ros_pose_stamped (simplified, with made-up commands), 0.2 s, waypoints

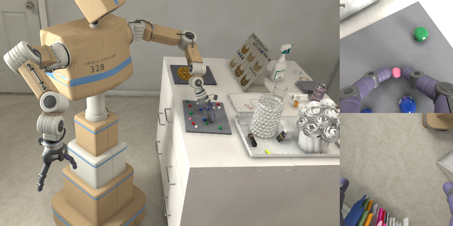R 405 -526 176, 0 0 -100, 0 100 0, 126, tips 0 -74 146, 0 74 147. L 521 393 28, 53 12 -84, 23 -97 0, 12, tips 0 14 146, 0 -14 147. Base. Camera 1188 -994 1071, -47 68 -56, 78 62 9
right_pose: {position: {x: 0.4051, y: -0.5257, z: 0.1758}, orientation: {x: 0.000, y: -1.000, z: -0.001, w: 0.001}}
right_gripper: {position: 0.1261}
right_thumb: {thumb_x: 0.0000, thumb_y: -0.0744, thumb_z: 0.1461}
right_index: {index_x: 0.0000, index_y: 0.0736, index_z: 0.1467}
left_pose: {position: {x: 0.5211, y: 0.3928, z: 0.0279}, orientation: {x: -0.953, y: -0.109, z: -0.282, w: 0.032}}
left_gripper: {position: 0.0116}
left_thumb: {thumb_x: 0.0000, thumb_y: 0.0140, thumb_z: 0.1459}
left_index: {index_x: 0.0000, index_y: -0.0141, index_z: 0.1466}
base: {forward: 0.0000, left: 0.0000, turn_left: 0.000}

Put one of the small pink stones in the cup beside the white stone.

right_pose: {position: {x: 0.4049, y: -0.5253, z: 0.1760}, orientation: {x: 0.000, y: -1.000, z: -0.001, w: 0.001}}
left_pose: {position: {x: 0.5209, y: 0.3936, z: 0.0296}, orientation: {x: -0.953, y: -0.109, z: -0.282, w: 0.033}}
left_gripper: {position: 0.0095}
left_thumb: {thumb_x: 0.0000, thumb_y: 0.0137, thumb_z: 0.1457}
left_index: {index_x: 0.0000, index_y: -0.0117, index_z: 0.1456}
